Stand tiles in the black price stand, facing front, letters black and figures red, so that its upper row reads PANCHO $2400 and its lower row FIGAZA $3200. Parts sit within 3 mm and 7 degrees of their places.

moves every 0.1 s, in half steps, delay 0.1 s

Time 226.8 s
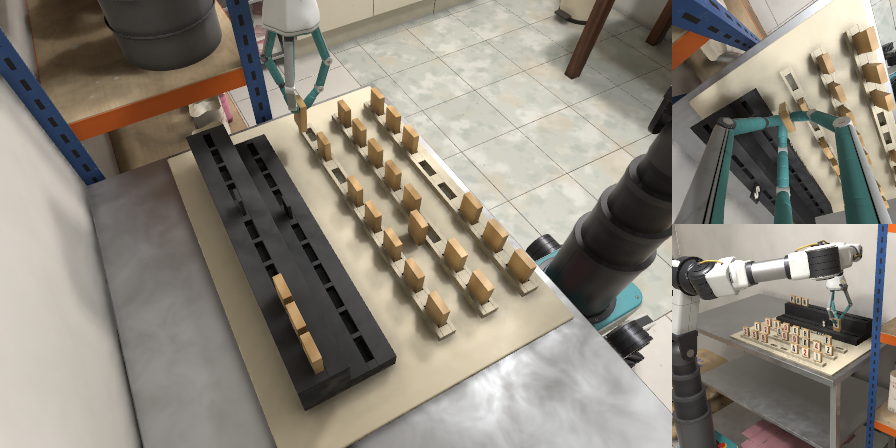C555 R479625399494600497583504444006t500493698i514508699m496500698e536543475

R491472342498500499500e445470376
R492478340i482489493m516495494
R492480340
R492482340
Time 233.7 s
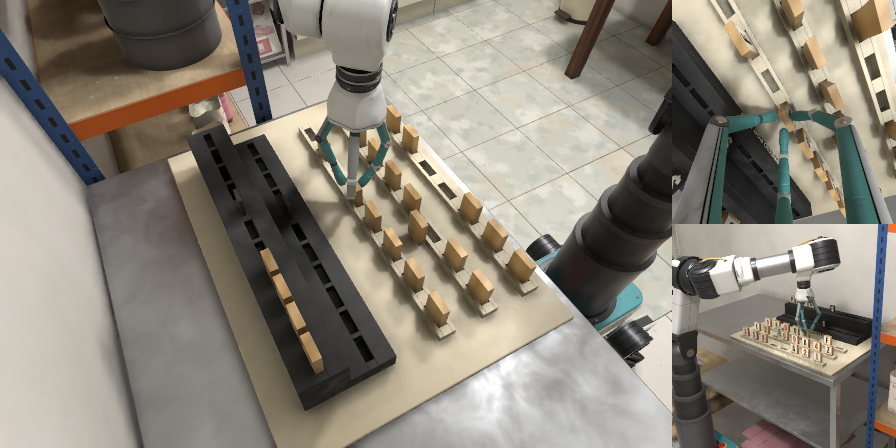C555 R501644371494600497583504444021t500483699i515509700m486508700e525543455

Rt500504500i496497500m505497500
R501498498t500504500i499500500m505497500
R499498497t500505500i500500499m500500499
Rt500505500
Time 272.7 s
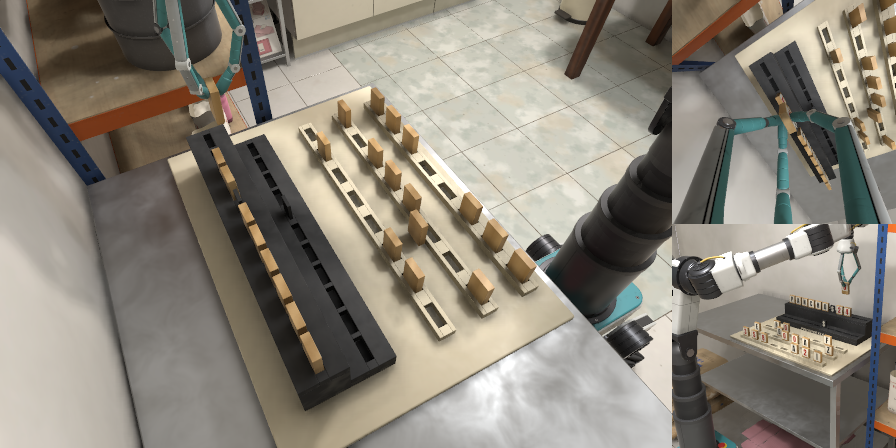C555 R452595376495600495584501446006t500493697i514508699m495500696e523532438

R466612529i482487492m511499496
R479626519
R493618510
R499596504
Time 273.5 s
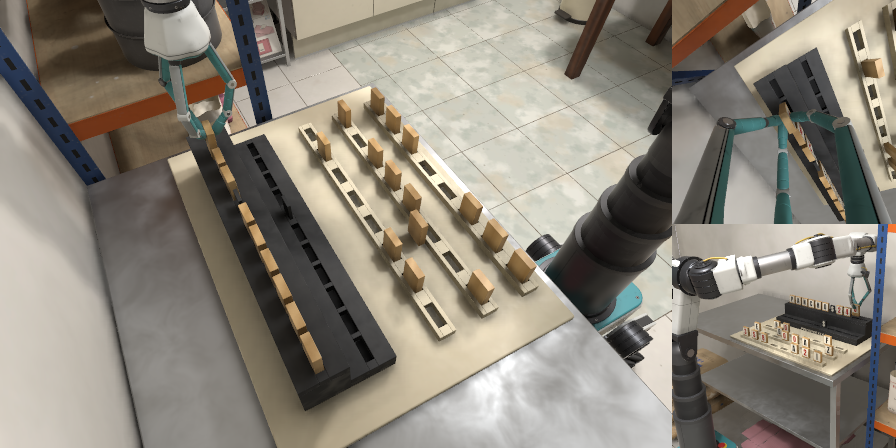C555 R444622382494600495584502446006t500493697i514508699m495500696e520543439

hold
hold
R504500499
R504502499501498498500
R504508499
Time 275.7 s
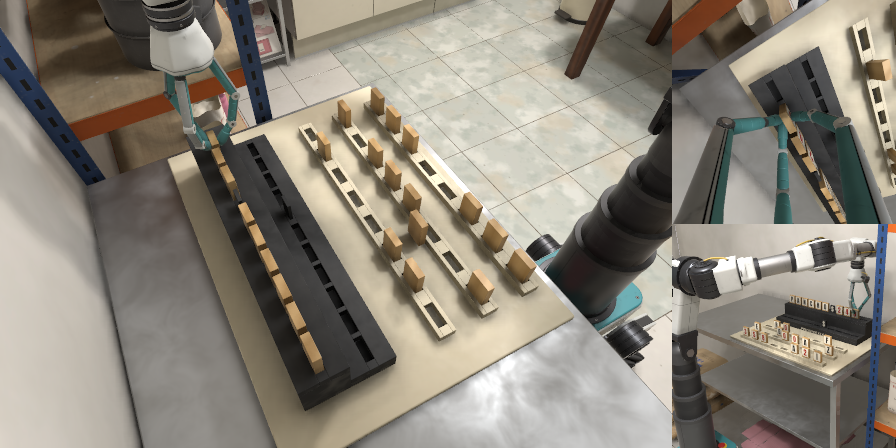C555 R444627382496600496585501448009t500492697i515509700m494501697e520546438

Rt500498500i501501500m498501500
R503494499t500494500i504502499m494504500
R504474499t500489502i507504500m489508502
R508452496t500490502i505502500m490508502
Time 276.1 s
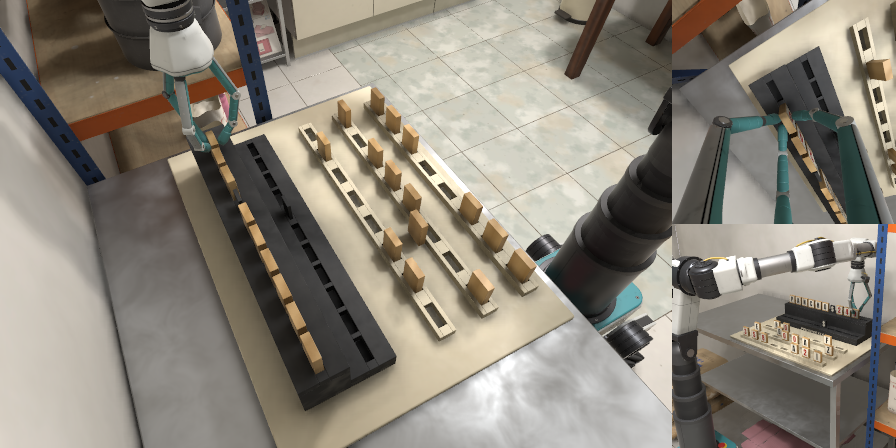C555 R444627382496600496585501448018t500486698i518511699m489504697e520546438

R528436486t500493501i501500500m493506502
R552434475
R582454459i498499500
R605478445502502501500
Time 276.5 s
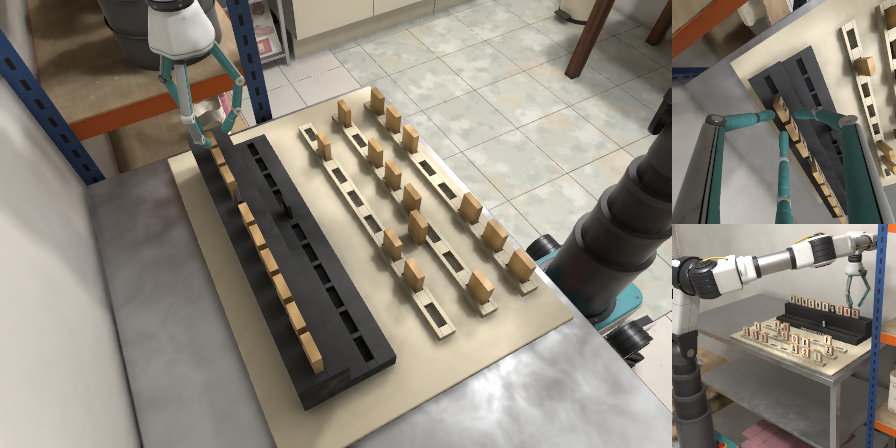C555 R447619380496600495585501448034t500477699i521512699m481511699e521542439

R621504438m499501500
R626520433e510484522
R629528432500502500500e507490517
R631532432
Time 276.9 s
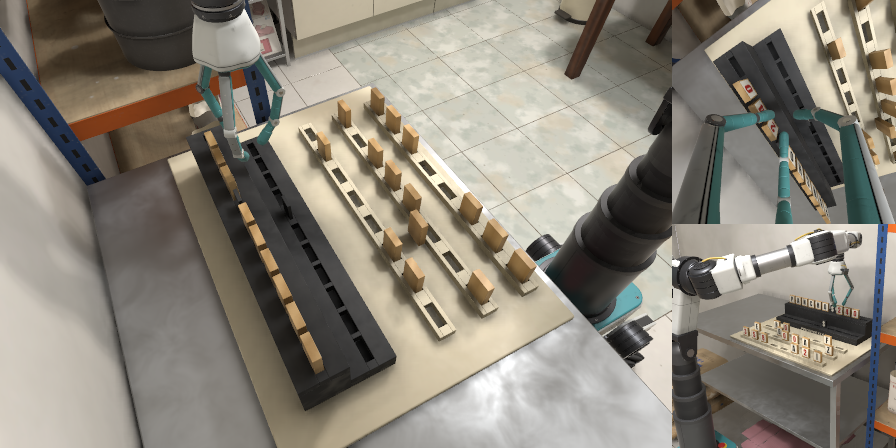C555 R464619371495600496585503447034t500477699i520511699m480512699e522539444

R631534432500502500500
R631534432500502500500
R629534432
R631534432500502500500
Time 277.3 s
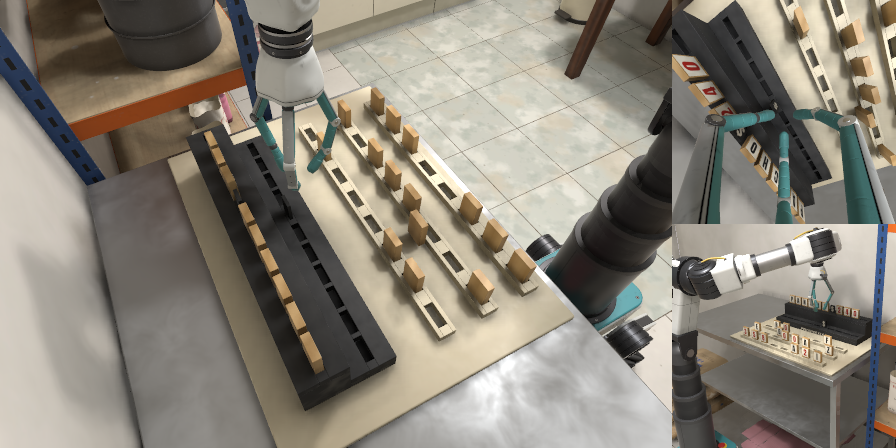C555 R484625360494600497584503446034t500477699i520511699m480512699e523537444

R628536434
R628538434500502500500e492498453
R621542438e492498447
R610546445500502500500
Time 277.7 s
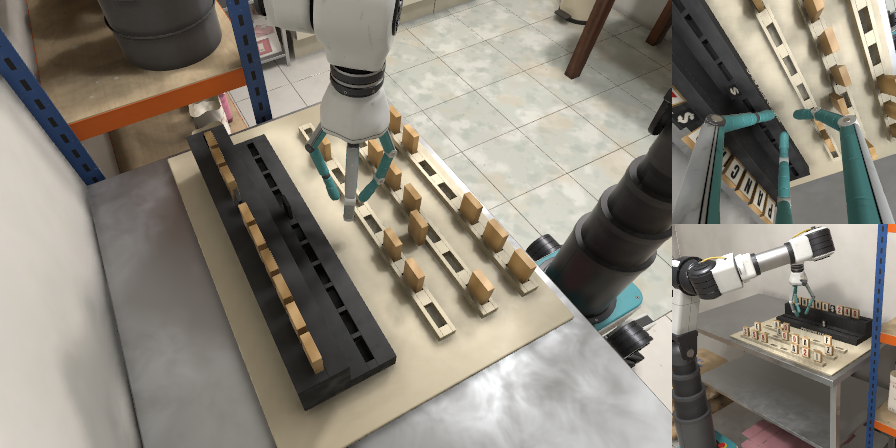C555 R502630350493600497583504445034t500477699i520511699m480512699e522537438

R582548459
R552550475
R527536488
R512522495
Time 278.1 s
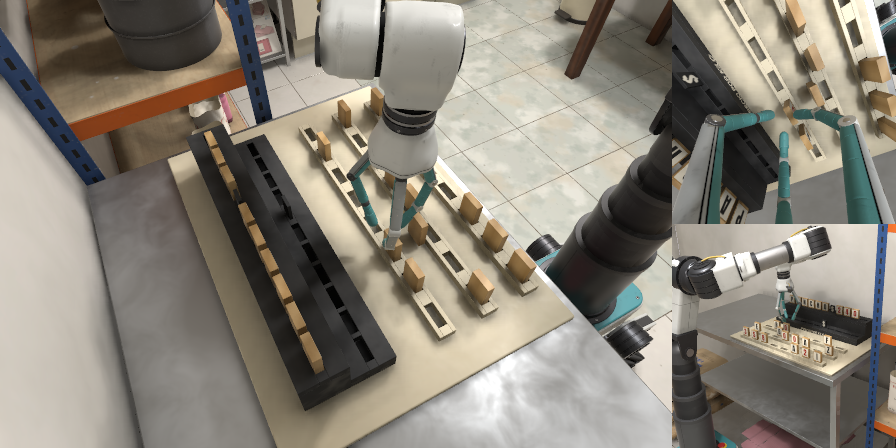C555 R514638343493600497583504444034t500477699i520511699m480512699e520537430

hold
hold
hold
hold
R503510499t500501500i498499500m501499500
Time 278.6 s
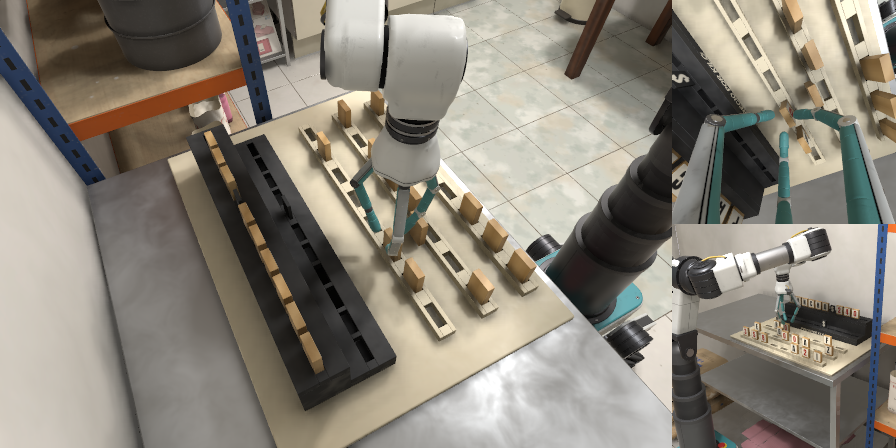C555 R515640343493600497583504444034t500477699i520511699m480512699e520538429

R503522499t500504500i496498500m504498500
R503526499500502500500i496498500
R503522499t500504500i496498500m504498500
Rt500504500i496498500m504498500
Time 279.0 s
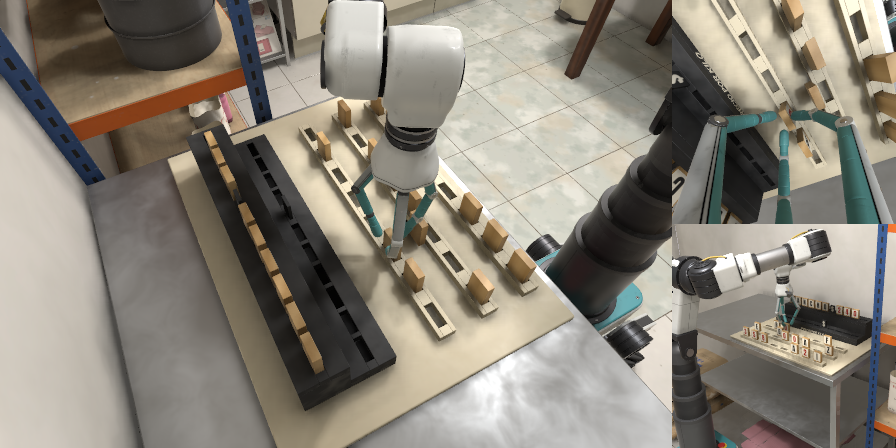C555 R515643343494600497583503444026t500481699i516509699m483510699e519540429

R501504498t500504500i496498500m503498500
Rt500504500i496498500m503498500
R499498497t500504500i500499500m504498500
Rt500504500m504498500
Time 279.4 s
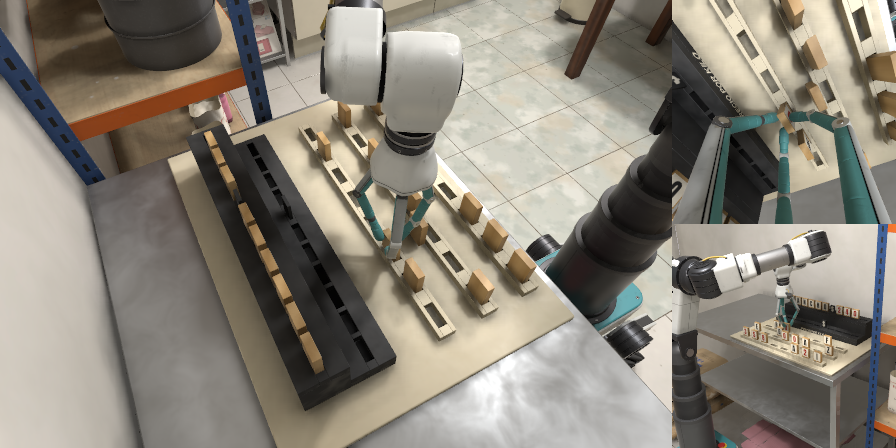C555 R515644343494600497583503444018t500485699i513508700m487507699e519540429

R499498497t500504500i500500499m504498500
Rt500505500m504498500
Rt500505500m504498500
R503496499t500505500i499500500m504498500
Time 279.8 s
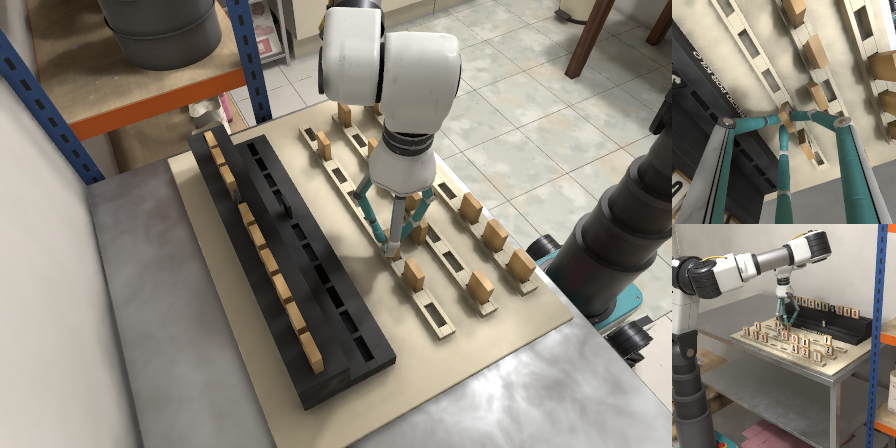C555 R514644343494600497583503444013t500490700i516509700m491505700e519541428

R503488499t500505500i499500500m504498500
R502468501t500502500i499499500m505497500
R497444503t500503499i495496499m503498499
R476422517t500507497i488492496m509495496
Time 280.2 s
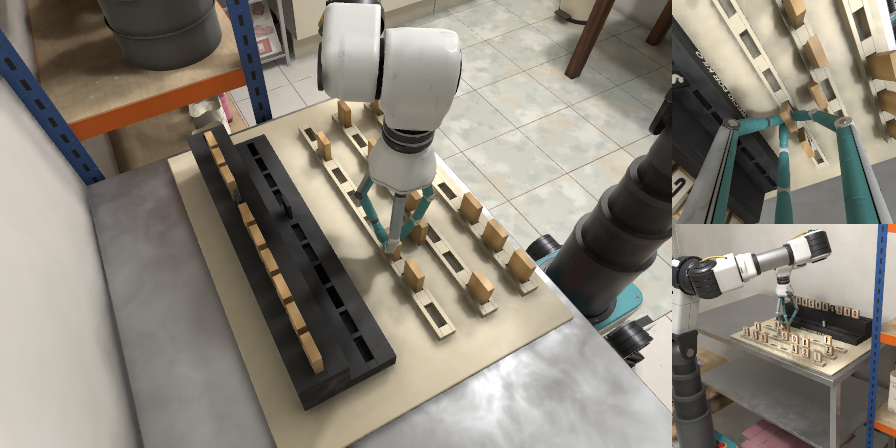C555 R514642343494600497583503444009t500493700i517510700m494503700e519540429

R452408533500498500500t500513494i482490493m515492492
R424410549t500514494i481489492m517491491e515472564
R405418562
R394428569t500513495
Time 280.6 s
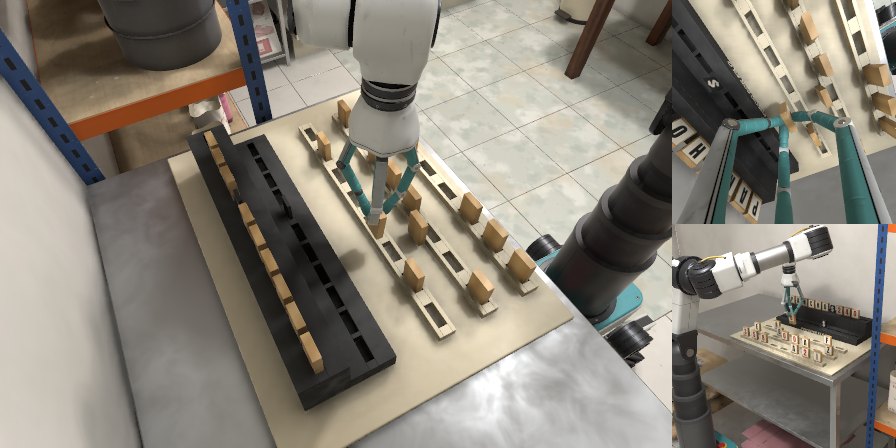C555 R507630348494600496583503444005t500496699i515510700m496502699e521536435

R389432572500498500500
R389432572
R388432574500498500500
R388432574
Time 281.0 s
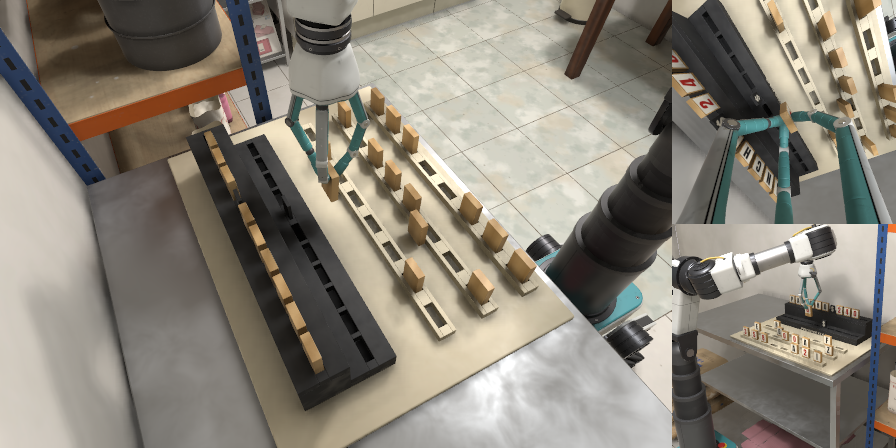C555 R490619359494600496584503445005t500496699i515510700m496502699e523534444

R388434574
R389434572500498500500
R388434574e502492501
R389434572
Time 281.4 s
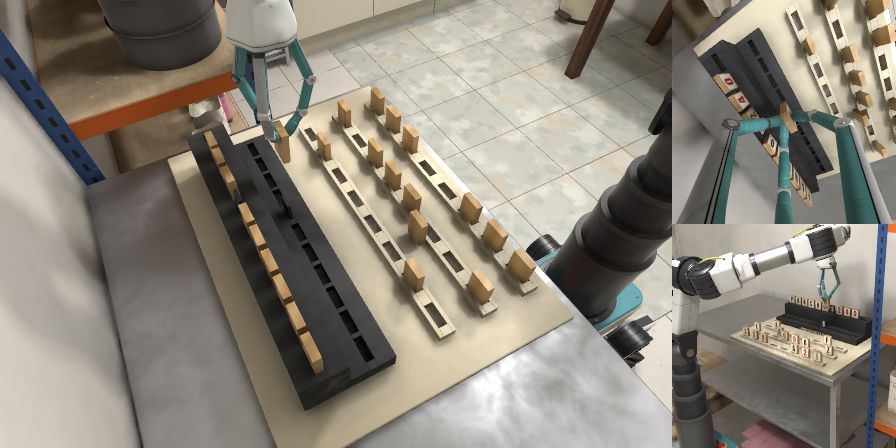C555 R472610370495600496584502446005t500496699i515510700m496502699e525534448

R389434572499498502500
R390432570
R394438569
R405456562
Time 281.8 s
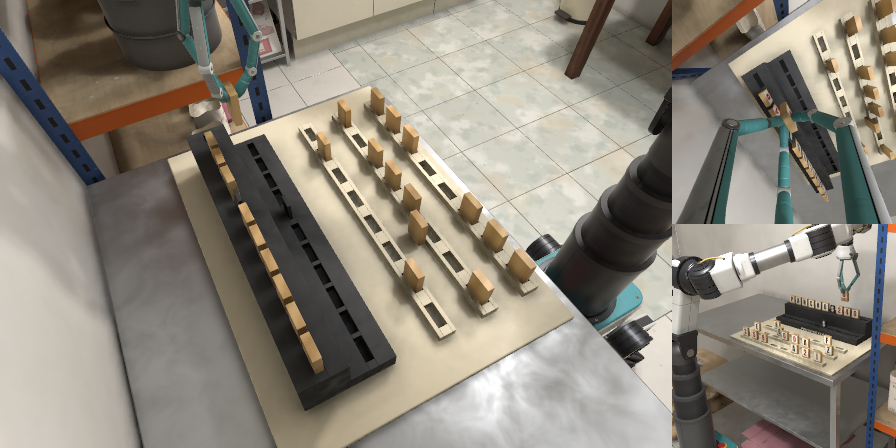C555 R455600382495600495584501447005t500496699i515510700m496502699e525533447

R420484554
R438532543
R454576532
R471608520
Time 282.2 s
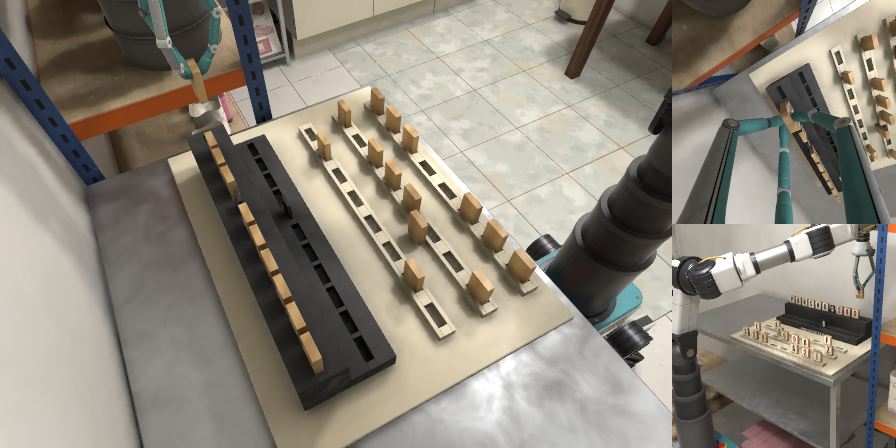C555 R442599390495600495585501447005t500496699i515510700m496502699e523534441

R484622512
R494610506
R499588502
R502554501
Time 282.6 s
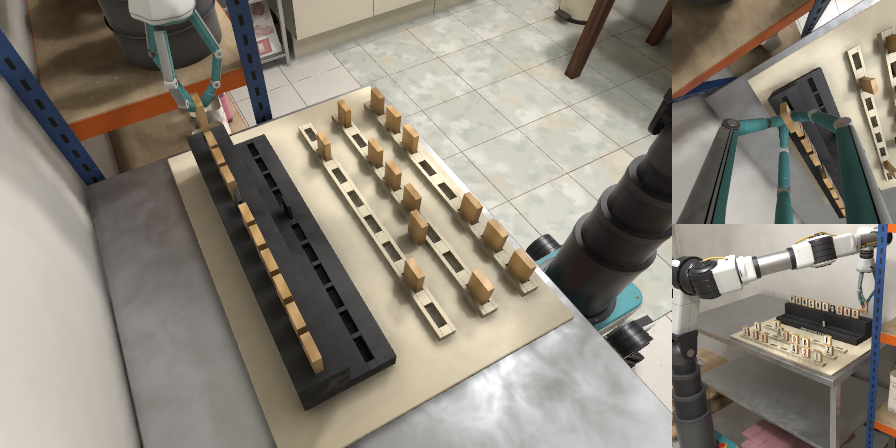C555 R439617392495600495585502447005t500496699i515510700m496502699e521542441

R504528499
hold
hold
hold
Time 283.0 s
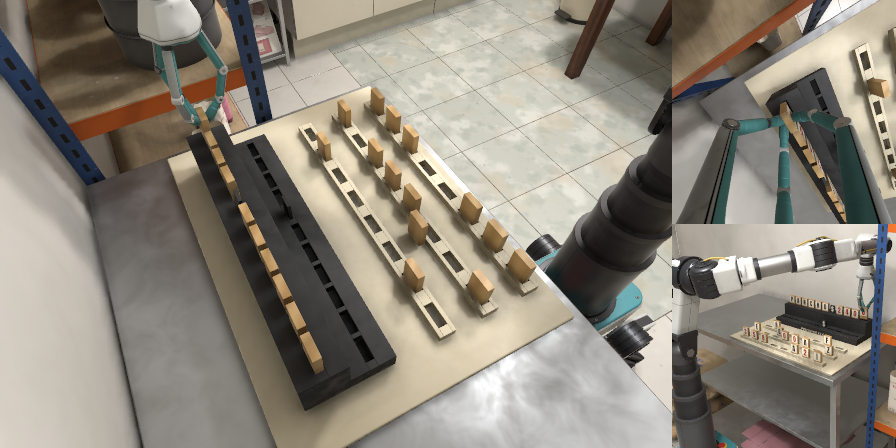C555 R439622392495600495585502447005t500496699i515510700m496502699e521545442

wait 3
R505494497
hold
hold
R505498497
R504502499501498498500
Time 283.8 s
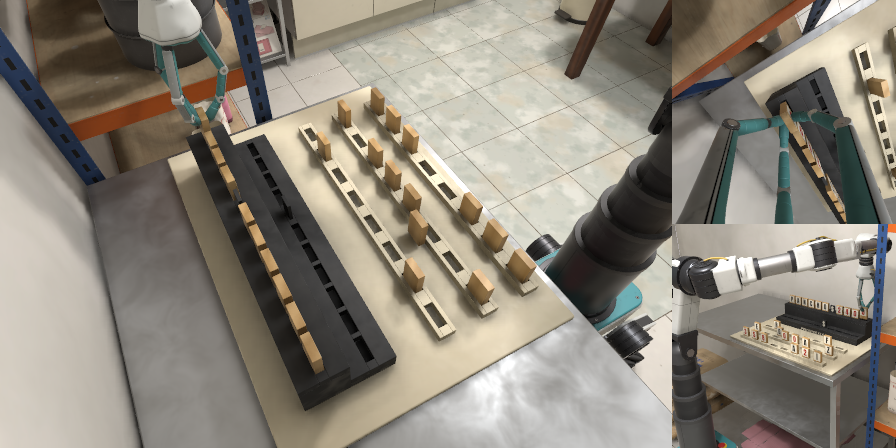C555 R439622392495600495585502447005t500496699i515510700m496502699e521545442

R503506499
R503508499
R503510499
R504512499
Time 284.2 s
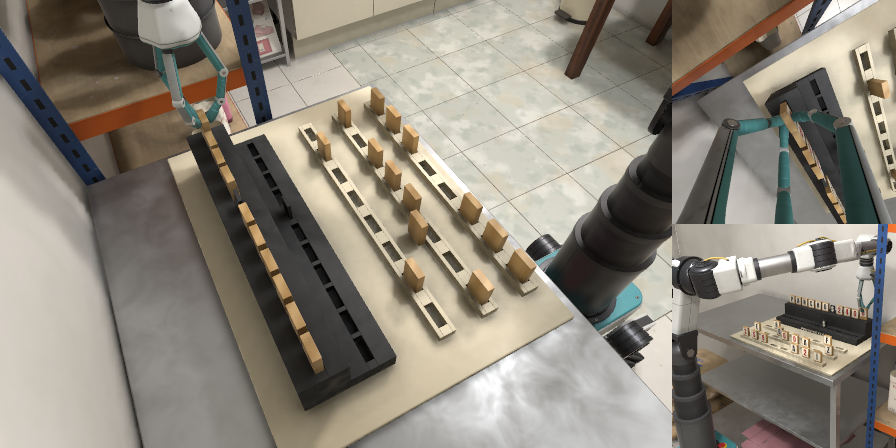C555 R439623392496600496585501447005t500496699i515510700m496502699e520546441

R504514499
R504514499
R504512499
R504508499
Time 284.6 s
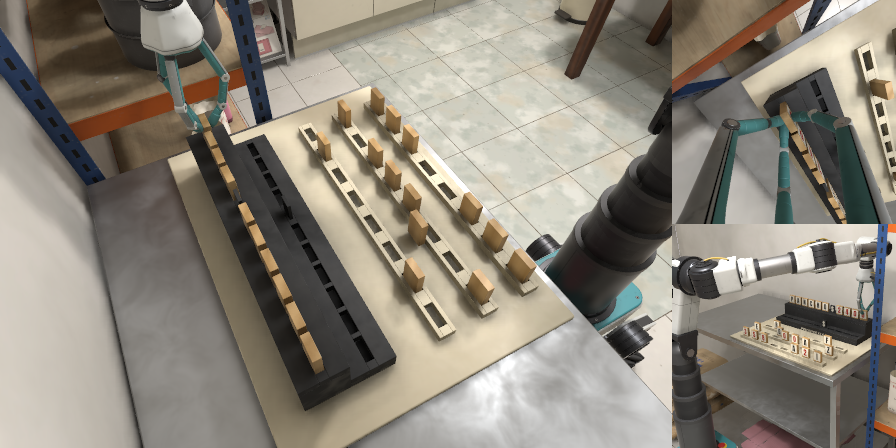C555 R439626392496600496585501447005t500496699i515509700m496502699e520547441

hold
hold
R503500499t500511496i485491494m513493494
Rt500504498i494496498m505497498
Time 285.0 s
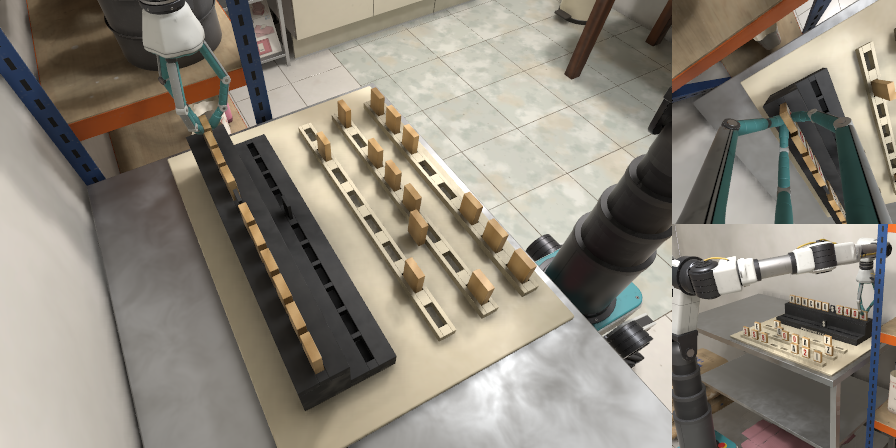C555 R439627392496600496585501447005t500496699i515509700m496502699e520548441

Rt500499500i501500500m499500500
Rt500499500i501501500m499501500
R503498499t500499500i501501500m499501500
R503490499t500498500i501501500m499501500
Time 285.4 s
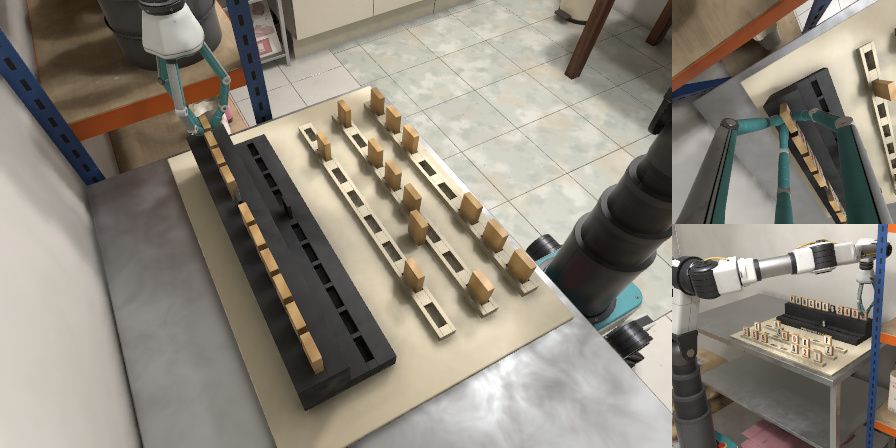C555 R439627392496600496585501447010t500494699i517510700m494503699e520548441

R504470499t500494500i504502500m495503500
R513448500t500486500i508504499m489507500
R535438503t500486500i508504499m488507500
R563444507500502500500i504502500e520464557
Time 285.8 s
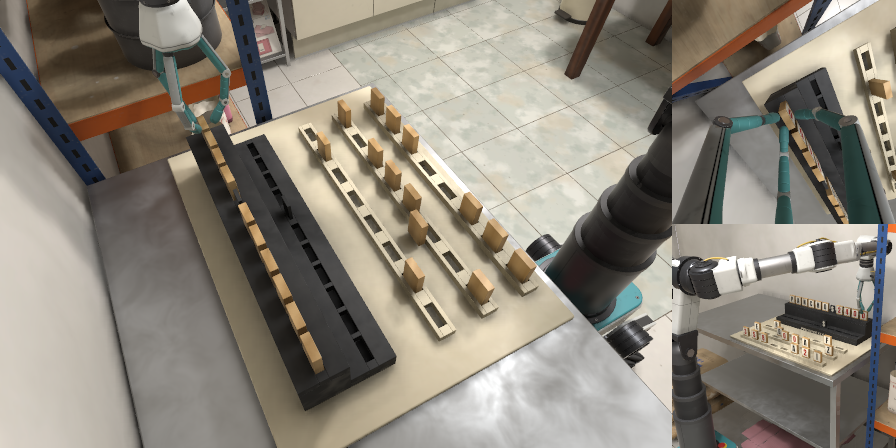C555 R439623392496600495585501447028t500482699i523514699m486508699e520546441

R596474514i500499500e532466590
R620504517500504500500i497498500e538484606
R636532520i496498500e544496613
R643548518500502500500i496498500e544510606
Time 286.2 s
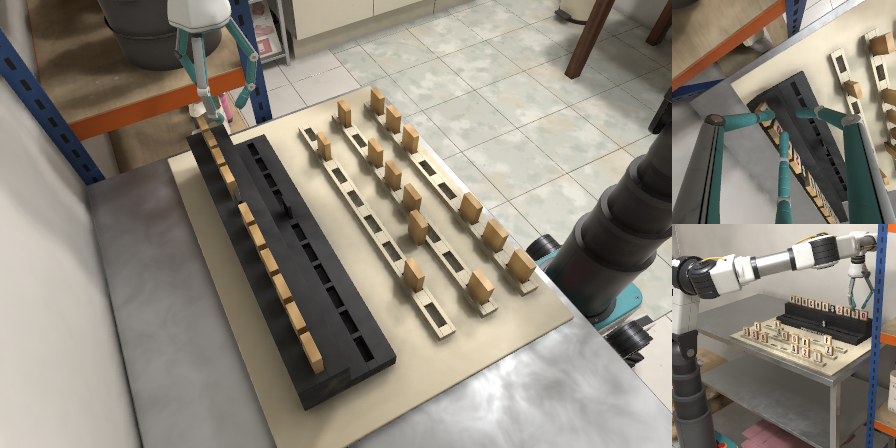C555 R452619394495600496584502446036t500477699i524513699m480511699e524541452

R645556519502502501500e544516598
R643560518
R635562518500502500500
R621566515500502500500
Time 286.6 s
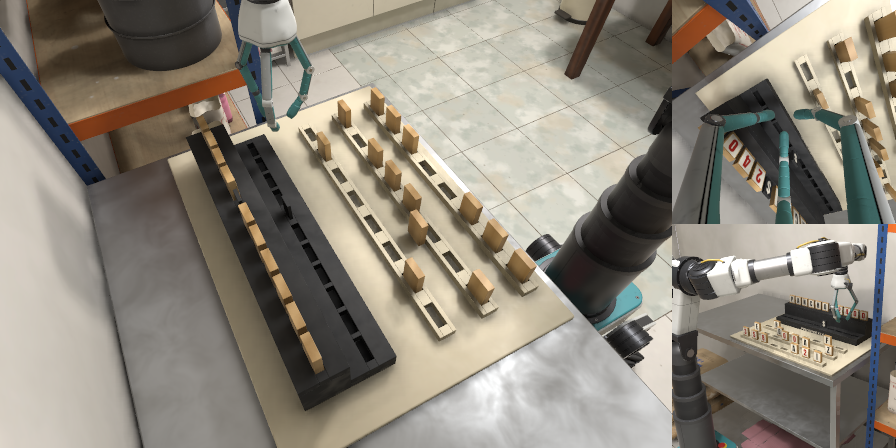C555 R473628397493600497584504445034t500477699i520512699m480511699e531542468

R591564510
R560558504
R531540501
hold
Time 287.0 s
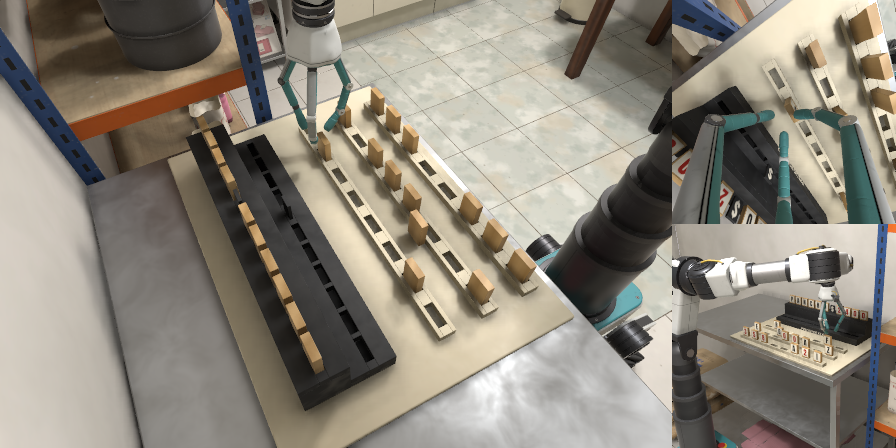C555 R487638398493600497583504445034t500477699i520512699m480511699e536546476

hold
hold
hold
hold
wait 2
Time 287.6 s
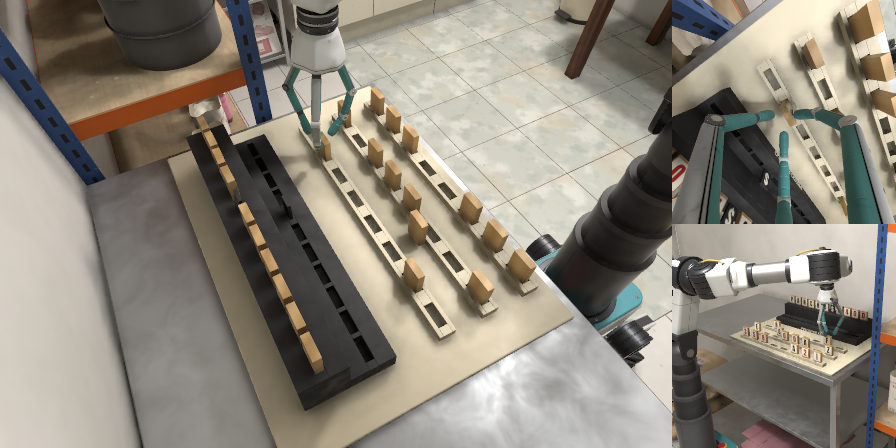C555 R488640399494600497583503445034t500477699i520512699m480511699e536547476

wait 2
R502510501500502500500t500504500i496498500m504498500
R502522501
R502528501i496498500
R502522501t500504500i496498500m504498500
R503512499i496498500
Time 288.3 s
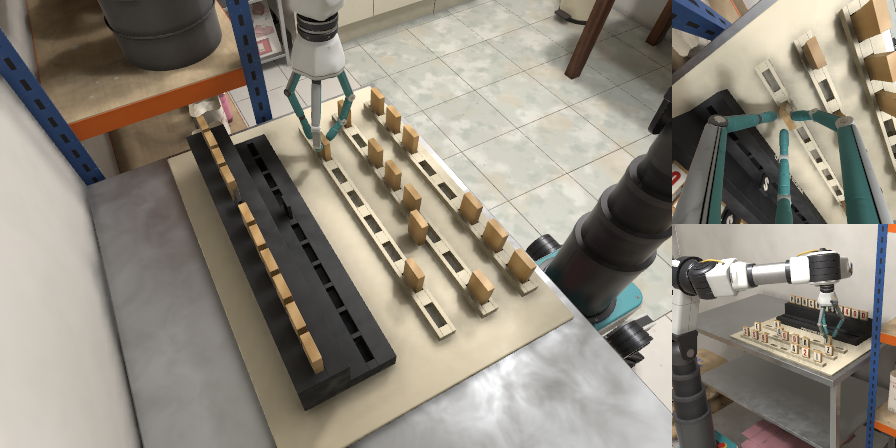C555 R488643399494600497583503444025t500481699i516510699m484509699e536548476

R501504498t500504500i496498500m503498500
Rt500503500i496498500m503498500
Rt500504500i501500500m504498500
R499498497m504498500
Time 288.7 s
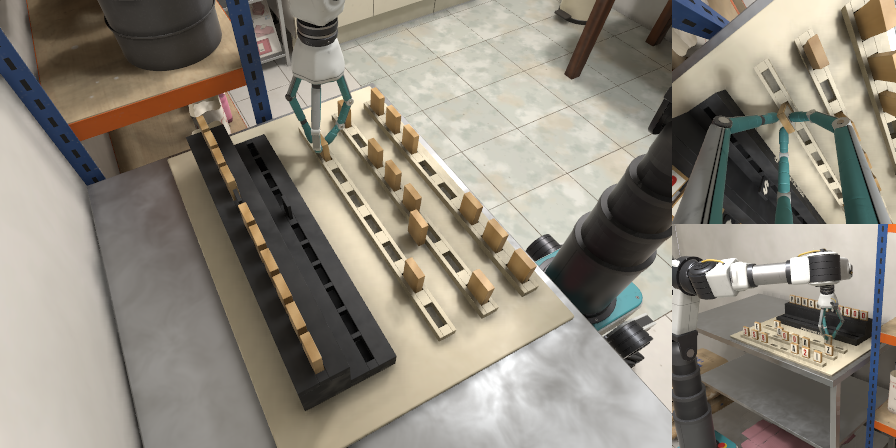C555 R487644399494600497583503444017t500486699i513508700m488507699e535549476

Rt500504500m504498500
Rt500504500m504498500
Rt500504500m504498500
R503494499t500504500m505498500
